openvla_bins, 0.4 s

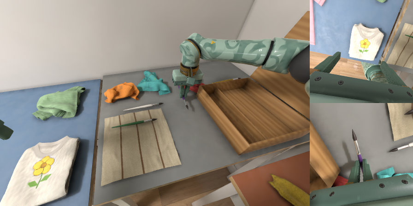R 129 -38 562, 0 70 72, -99 8 -8, 9. L -364 71 238, 0 70 72, 97 -18 17, 110. Base. Head -14 46. Camera 426, 0 -70 -72

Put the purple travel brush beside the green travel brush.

110 134 113 128 159 160 14 128 128 128 128 128 128 255 128 128 128 128 128
